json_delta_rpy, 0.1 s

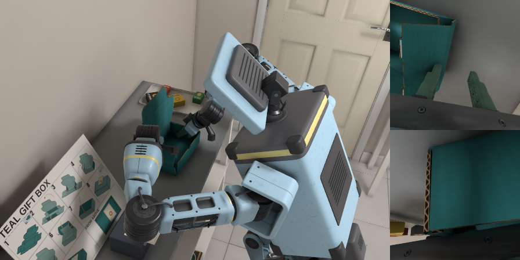R 513 -112 884, 64 0 -77, -5 100 -5, 14. L 483 149 943, 12 -35 -93, -5 93 -36, 45. Base. Camera -81 1048 1975, 32 -70 -63, -89 -45 5

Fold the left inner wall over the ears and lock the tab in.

{"left": {"position": {"x": 1.1, "y": -9.1, "z": -0.1}, "rotation": {"roll": -0.2, "pitch": -0.9, "yaw": 0.2}, "grip": 0.38}}
